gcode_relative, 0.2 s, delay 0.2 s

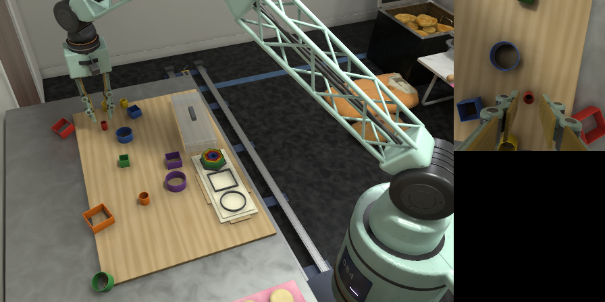R 673 -706 82, 0 0 -100, 100 0 0, 36. Base. Camera 683 443 925, -27 -68 -68, -93 35 1

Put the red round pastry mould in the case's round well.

G91 G1 X-0.1 Y0.1 Z-10.7
